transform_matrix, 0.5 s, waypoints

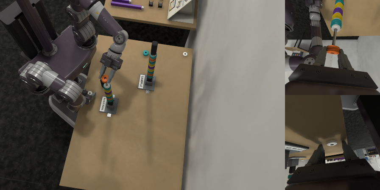R 221 -4 21, -23 67 -71, -95 -32 0, 60. L 383 21 407, 11 -70 -71, 99 16 0, 38. Base. Camera 845 -329 1568, -21 32 -93, 78 63 4
right matrix: 0.225 -0.948 -0.226 0.221 -0.670 -0.319 0.670 -0.004 -0.707 0.001 -0.707 0.021; gripper: 0.060
left matrix: -0.114 0.988 0.108 0.383 0.697 0.157 -0.700 0.021 -0.708 -0.004 -0.706 0.407; gripper: 0.038
base: 0.000 0.000 0.000

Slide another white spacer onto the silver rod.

right matrix: 0.225 -0.948 -0.224 0.221 -0.672 -0.318 0.669 -0.005 -0.706 0.000 -0.709 0.019; gripper: 0.020
left matrix: -0.113 0.988 0.109 0.384 0.697 0.157 -0.699 0.021 -0.708 -0.003 -0.706 0.408; gripper: 0.028
